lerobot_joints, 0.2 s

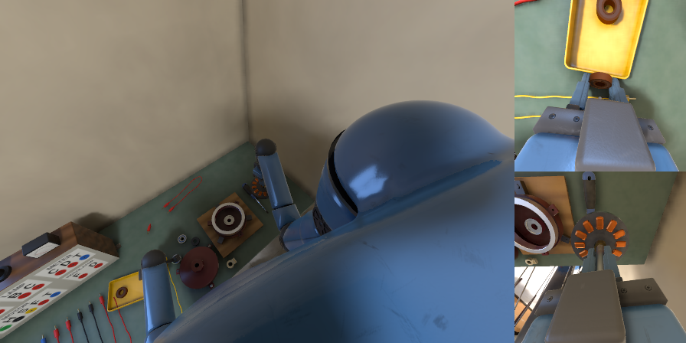R joints 22 5 106 0 -110 -33, 431 -357 194, 0 0 -100, 19 -98 0, 16. L joints -10 -1 78 -26 -74 89, 433 249 23, 13 40 -91, 95 -30 0, 39. Torso joints 817. Base. Camera 88 -46 951, 44 -35 -83, -62 -78 0
{"right_j1.pos": 22.1, "right_j2.pos": 4.7, "right_j3.pos": 105.6, "right_j4.pos": 0.2, "right_j5.pos": -110.4, "right_j6.pos": -33.0, "right_grip.pos": 17, "left_j1.pos": -9.8, "left_j2.pos": -1.4, "left_j3.pos": 77.6, "left_j4.pos": -25.8, "left_j5.pos": -74.3, "left_j6.pos": 88.7, "left_grip.pos": 41, "t1.pos": 816.9, "forward.pos": 0.0, "left.pos": 0.0, "turn_left.pos": 0.0}

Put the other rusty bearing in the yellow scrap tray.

{"right_j1.pos": 22.0, "right_j2.pos": 4.6, "right_j3.pos": 106.5, "right_j4.pos": 0.2, "right_j5.pos": -111.1, "right_j6.pos": -32.9, "right_grip.pos": 9, "left_j1.pos": -9.4, "left_j2.pos": -2.8, "left_j3.pos": 83.8, "left_j4.pos": -24.5, "left_j5.pos": -78.5, "left_j6.pos": 86.3, "left_grip.pos": 32, "t1.pos": 817.4, "forward.pos": 0.0, "left.pos": 0.1, "turn_left.pos": 0.0}
